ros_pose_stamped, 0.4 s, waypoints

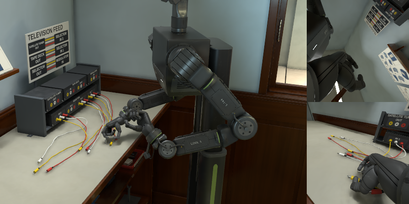R 301 -194 27, 17 52 -84, 95 -32 0, 10, tips 15 23 91, 15 56 92, 5 37 62, -8 34 55, -18 33 50. L 286 156 291, 91 3 41, 17 89 -43, 11, tips 14 -23 91, 14 -56 92, 6 -37 63, -8 -34 56, -18 -33 50. Base. Camera 481 1547 892, -20 -91 -36, -98 20 3
right_pose: {position: {x: 0.3012, y: -0.1941, z: 0.0274}, orientation: {x: -0.778, y: -0.560, z: -0.230, w: 0.165}}
right_gripper: {position: 0.0103}
right_thumb: {thumb_x: 0.0146, thumb_y: 0.0232, thumb_z: 0.0906}
right_index: {index_x: 0.0147, index_y: 0.0556, index_z: 0.0918}
right_middle: {middle_x: 0.0054, middle_y: 0.0367, middle_z: 0.0624}
right_ring: {ring_x: -0.0084, ring_y: 0.0335, ring_z: 0.0552}
right_little: {little_x: -0.0180, little_y: 0.0329, little_z: 0.0501}
left_pose: {position: {x: 0.2856, y: 0.1557, z: 0.2913}, orientation: {x: -0.142, y: 0.525, z: -0.193, w: 0.816}}
left_gripper: {position: 0.0106}
left_thumb: {thumb_x: 0.0143, thumb_y: -0.0231, thumb_z: 0.0907}
left_index: {index_x: 0.0143, index_y: -0.0557, index_z: 0.0921}
left_middle: {middle_x: 0.0056, middle_y: -0.0369, middle_z: 0.0626}
left_ring: {ring_x: -0.0083, ring_y: -0.0339, ring_z: 0.0557}
left_little: {little_x: -0.0180, little_y: -0.0330, little_z: 0.0502}
base: {forward: 0.0000, left: 0.0000, turn_left: 0.000}

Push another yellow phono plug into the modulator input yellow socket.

right_pose: {position: {x: 0.3064, y: -0.1800, z: -0.0014}, orientation: {x: -0.778, y: -0.560, z: -0.231, w: 0.165}}
right_gripper: {position: 0.0102}
right_thumb: {thumb_x: 0.0144, thumb_y: 0.0238, thumb_z: 0.0904}
right_index: {index_x: 0.0145, index_y: 0.0560, index_z: 0.0915}
right_middle: {middle_x: 0.0054, middle_y: 0.0367, middle_z: 0.0625}
right_ring: {ring_x: -0.0084, ring_y: 0.0334, ring_z: 0.0552}
right_little: {little_x: -0.0177, little_y: 0.0329, little_z: 0.0509}
left_pose: {position: {x: 0.2856, y: 0.1560, z: 0.2913}, orientation: {x: -0.142, y: 0.525, z: -0.194, w: 0.817}}
left_thumb: {thumb_x: 0.0144, thumb_y: -0.0225, thumb_z: 0.0907}
left_index: {index_x: 0.0143, index_y: -0.0555, index_z: 0.0920}
left_middle: {middle_x: 0.0055, middle_y: -0.0369, middle_z: 0.0627}
left_ring: {ring_x: -0.0085, ring_y: -0.0341, ring_z: 0.0549}
left_little: {little_x: -0.0174, little_y: -0.0331, little_z: 0.0496}
